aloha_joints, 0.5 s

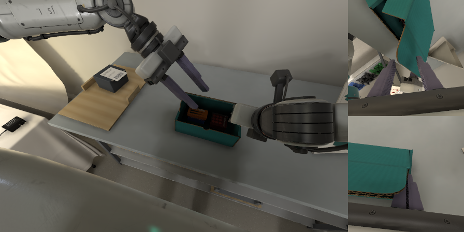R joints 107 35 -111 133 -126 80 108, 460 -119 127, 62 -1 -78, -5 -100 -3, 2. L joints 106 51 -97 114 -57 52 118, 422 37 227, 5 -69 -72, 88 -31 35, 50. Torso joints 342. Base. Head 17 52. Camera 142 22 484, 59 18 -79, 29 -96 0
[1.855, 0.898, -1.693, 1.988, -1.002, 0.904, 2.065, 0.39, 1.867, 0.615, -1.931, 2.326, -2.198, 1.400, 1.878, 0.02, 0.342, 0.000, 0.000, 0.000, 0.298, 0.908]

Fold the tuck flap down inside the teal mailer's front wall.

[1.826, 0.807, -1.725, 1.997, -1.071, 0.796, 2.159, 0.39, 1.865, 0.619, -1.932, 2.328, -2.204, 1.397, 1.880, 0.00, 0.342, 0.000, 0.000, 0.000, 0.296, 0.907]
